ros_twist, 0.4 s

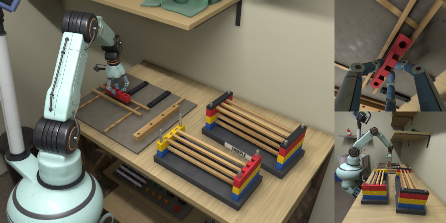R 440 266 76, 0 0 -100, 100 4 0, 24, tips 0 -25 147, 13 11 145, -15 11 145. Base. Camera -426 -884 1033, 57 55 -61, 67 -74 -4

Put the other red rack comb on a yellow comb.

twist: {linear: {x: 0.001, y: 0.000, z: 0.029}, angular: {x: 0.00, y: 0.00, z: 0.00}}
gripper: {position: 0.009}
thumb: {thumb_x: 0.000, thumb_y: 0.000, thumb_z: 0.000}
index: {index_x: -0.008, index_y: 0.006, index_z: -0.002}
middle: {middle_x: 0.009, middle_y: 0.001, middle_z: -0.006}
cmd_vel: {linear: {x: 0.000, y: 0.000}, angular: {z: 0.000}}
